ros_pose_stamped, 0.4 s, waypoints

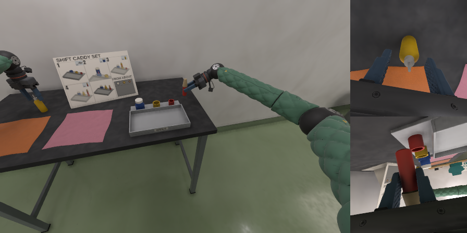R 913 -30 104, -11 86 -51, -99 -12 0, 25. L 790 827 91, 0 0 -100, 0 -100 0, 56. Base. Camera 150 8 510, 77 3 -64, 3 -100 0
right_pose: {position: {x: 0.9131, y: -0.0305, z: 0.1040}, orientation: {x: -0.650, y: 0.575, z: 0.373, w: 0.329}}
right_gripper: {position: 0.0249}
left_pose: {position: {x: 0.7898, y: 0.8273, z: 0.0912}, orientation: {x: 1.000, y: 0.000, z: -0.001, w: 0.002}}
left_gripper: {position: 0.0561}
base: {forward: 0.0000, left: 0.0000, turn_left: 0.000}

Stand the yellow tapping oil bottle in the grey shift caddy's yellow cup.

right_pose: {position: {x: 0.9128, y: -0.0310, z: 0.1043}, orientation: {x: -0.650, y: 0.574, z: 0.373, w: 0.330}}
right_gripper: {position: 0.0203}
left_pose: {position: {x: 0.7894, y: 0.8264, z: 0.0568}, orientation: {x: 1.000, y: 0.000, z: -0.001, w: 0.000}}
left_gripper: {position: 0.0485}
